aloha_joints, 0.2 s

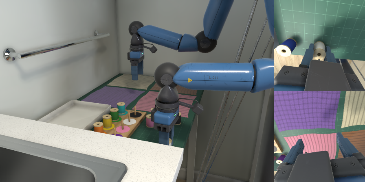R joints 1 9 98 0 -106 -1, 487 -226 112, 0 0 -100, 0 -100 0, 94. L joints 4 -26 115 0 -89 -15, 270 230 29, 0 0 -100, -18 -98 0, 32. Torso joints 751. Base. Camera 180 846 437, 26 -90 -35, -96 -27 -3
[0.077, -0.457, 2.015, 0.001, -1.559, -0.254, 0.34, 0.026, 0.153, 1.703, 0.000, -1.856, -0.026, 1.00, 0.751, 0.000, 0.000, 0.000]

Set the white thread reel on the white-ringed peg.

[0.077, -0.461, 2.061, 0.001, -1.601, -0.254, 0.29, 0.026, 0.153, 1.703, 0.000, -1.856, -0.026, 1.00, 0.751, 0.000, 0.000, 0.000]
